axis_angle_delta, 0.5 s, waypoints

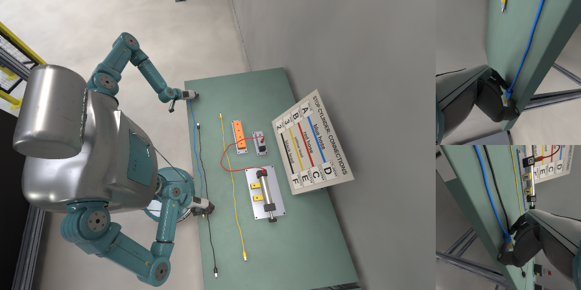R 342 -240 0, 2 -57 -82, 100 2 1, 14, tips 17 26 106, 17 67 107, 6 43 74. L 332 471 -1, -1 57 -82, -100 -2 -1, 14, tips 16 -26 106, 17 -68 107, 6 -43 74. Base. Camera 445 -296 1006, 1 38 -93, 99 -14 -4

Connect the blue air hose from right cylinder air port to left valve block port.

right position: -0.1 0.1 -0.3; rotation: -0.08 0.92 0.38 0.6; gripper: 0.8; thumb: 0.0 0.5 0.0; index: 0.0 0.0 0.1; middle: 0.0 0.0 0.0
left position: 0.0 -0.1 -0.2; rotation: -0.29 0.89 -0.35 0.3; gripper: 0.6; thumb: 0.1 -0.5 0.0; index: 0.1 0.7 0.1; middle: 0.0 0.0 -0.1
base: 0.0 0.0 0.0
